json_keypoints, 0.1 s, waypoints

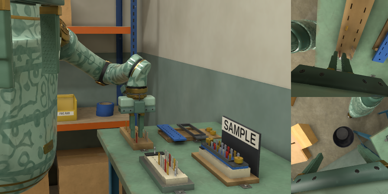R 341 -482 337, 0 0 -100, 0 100 0, 110. L 340 259 49, 0 0 -100, 92 39 0, 14. Base. Camera 528 -878 384, -14 97 -18, 99 14 1
{"right": {"points": [340.6, -482.3, 456.9, 340.6, -547.3, 336.9, 340.6, -417.3, 336.9]}, "left": {"points": [340.2, 259.4, 169.4, 355.5, 266.0, 49.4, 324.4, 252.6, 49.4]}, "base": [0.0, 0.0, 0.000]}

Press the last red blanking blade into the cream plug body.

{"right": {"points": [340.6, -482.6, 456.8, 340.6, -547.6, 336.8, 340.6, -417.6, 336.8]}, "left": {"points": [339.9, 258.9, 169.6, 349.2, 263.4, 49.6, 330.3, 255.3, 49.6]}}
